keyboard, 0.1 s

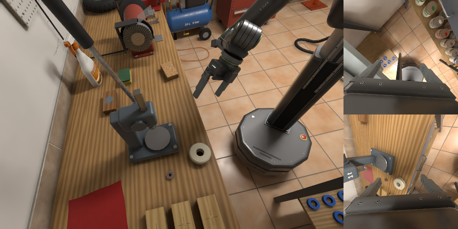R 77 478 387, -47 84 -26, 72 54 43, 110. L 495 538 -90, 0 100 0, -83 0 55, 110. Camera 640, -9 84 54, 99 11 0

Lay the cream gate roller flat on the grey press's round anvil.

R> f7 s11 i5 q4 j3
